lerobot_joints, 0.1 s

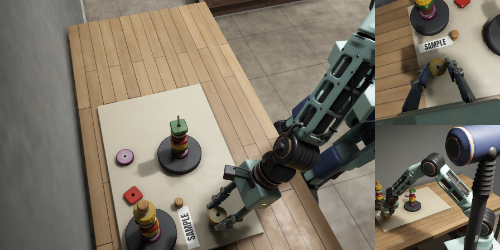R joints -45 43 -3 97 -46 20 74, 550 379 56, 49 8 -87, 18 -98 0, 45. Torso joints 393. Base. Camera 660 650 844, -6 -57 -82, -99 11 0
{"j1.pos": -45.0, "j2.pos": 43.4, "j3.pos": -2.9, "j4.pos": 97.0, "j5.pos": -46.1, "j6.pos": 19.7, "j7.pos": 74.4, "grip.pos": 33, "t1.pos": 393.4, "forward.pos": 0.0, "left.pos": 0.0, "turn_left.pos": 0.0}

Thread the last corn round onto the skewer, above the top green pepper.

{"j1.pos": -39.4, "j2.pos": 38.5, "j3.pos": 2.2, "j4.pos": 98.3, "j5.pos": -45.2, "j6.pos": 23.3, "j7.pos": 69.5, "grip.pos": 31, "t1.pos": 393.0, "forward.pos": -0.2, "left.pos": -0.3, "turn_left.pos": 0.0}
